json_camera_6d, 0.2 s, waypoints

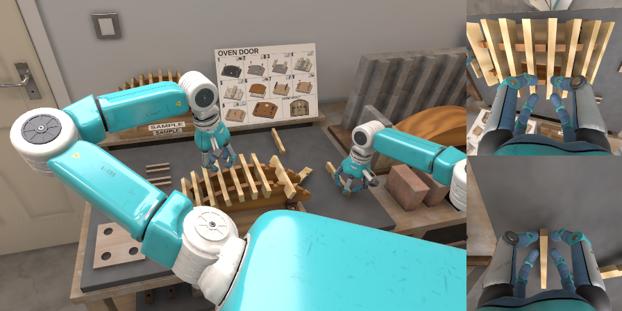R 374 103 1001, -4 76 65, -86 -36 37, 30, tips 0 -22 123, 22 0 123, 0 22 123, -22 0 123. L -34 17 788, 19 71 68, -50 66 -55, 32, tips 0 22 123, 22 0 123, 0 -23 123, -23 0 123. Base. Camera 1551, 3 -77 -64
{"right": {"position": [0.374, 0.103, 1.001], "rotation": [-0.514, 0.545, -0.663, -0.857, -0.359, 0.370], "gripper": 0.030, "thumb": [0.000, -0.022, 0.123], "index": [0.022, 0.000, 0.123], "middle": [0.000, 0.022, 0.123], "ring": [-0.022, 0.000, 0.123]}, "left": {"position": [-0.034, 0.017, 0.788], "rotation": [0.844, 0.235, -0.482, -0.501, 0.665, -0.554], "gripper": 0.032, "thumb": [0.000, 0.022, 0.123], "index": [0.022, 0.000, 0.123], "middle": [0.000, -0.023, 0.123], "ring": [-0.023, 0.000, 0.123]}, "base": [0.000, 0.000, 0.000]}

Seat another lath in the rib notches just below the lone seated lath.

{"right": {"position": [0.374, 0.106, 1.003], "rotation": [-0.516, 0.548, -0.659, -0.856, -0.360, 0.371], "gripper": 0.022, "thumb": [0.000, -0.018, 0.123], "index": [0.017, 0.000, 0.123], "middle": [0.000, 0.017, 0.123], "ring": [-0.018, 0.000, 0.123]}, "left": {"position": [-0.033, 0.017, 0.788], "rotation": [0.845, 0.234, -0.481, -0.501, 0.665, -0.555], "gripper": 0.032, "thumb": [0.000, 0.022, 0.123], "index": [0.022, 0.000, 0.123], "middle": [0.000, -0.023, 0.123], "ring": [-0.023, 0.000, 0.123]}, "base": [0.000, 0.000, 0.000]}
